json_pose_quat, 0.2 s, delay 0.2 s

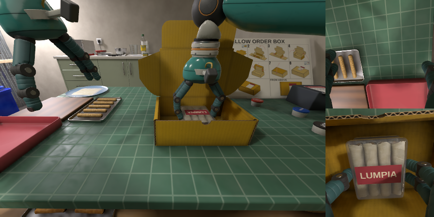R 507 -95 57, 0 0 -100, 0 100 0, 76, tips 0 -49 146, 12 45 147, -12 45 147. L 454 198 150, 9 -13 -99, -98 18 -11, 126, tips 0 75 145, 12 -74 147, -12 -74 146. Base. Head 0 26. Camera 195 0 219, 90 0 -43, 0 -100 0
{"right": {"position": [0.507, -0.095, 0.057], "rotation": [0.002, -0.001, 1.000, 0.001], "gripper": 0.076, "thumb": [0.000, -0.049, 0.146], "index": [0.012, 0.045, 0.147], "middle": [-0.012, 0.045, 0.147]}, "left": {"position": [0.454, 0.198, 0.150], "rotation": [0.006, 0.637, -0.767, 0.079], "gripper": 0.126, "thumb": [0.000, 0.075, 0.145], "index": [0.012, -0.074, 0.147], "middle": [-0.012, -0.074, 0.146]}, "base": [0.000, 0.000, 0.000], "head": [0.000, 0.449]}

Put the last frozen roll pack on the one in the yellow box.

{"right": {"position": [0.507, -0.094, 0.038], "rotation": [0.003, -0.001, 1.000, 0.001], "gripper": 0.061, "thumb": [0.000, -0.043, 0.146], "index": [0.012, 0.040, 0.147], "middle": [-0.012, 0.040, 0.147]}, "left": {"position": [0.454, 0.198, 0.149], "thumb": [0.000, 0.076, 0.146]}, "head": [0.002, 0.448]}
